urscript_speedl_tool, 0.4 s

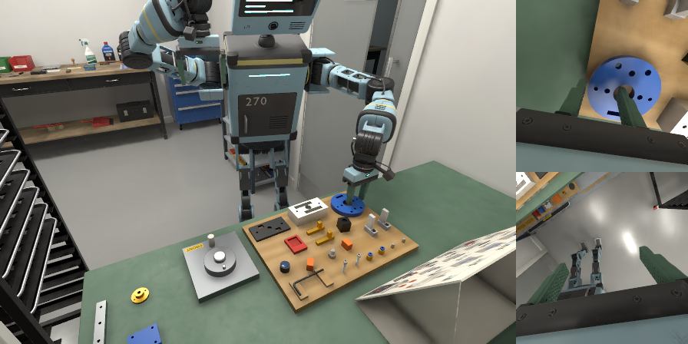R -166 193 844, 0 100 0, -99 0 -15, 110. L 331 561 730, -1 100 -1, -88 -1 -47, 47. Base. Camera 603, 0 53 85, 100 0 0

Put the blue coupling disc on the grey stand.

speedl(in_tool([0.000, 0.000, 0.000, 0.00, 0.00, 0.00]), a=5) # right
rq_move(0) # right
speedl(in_tool([0.000, 0.000, -0.009, 0.00, 0.00, 0.00]), a=5) # left
rq_move(182) # left
set_base([0.000, 0.000, 0.000])
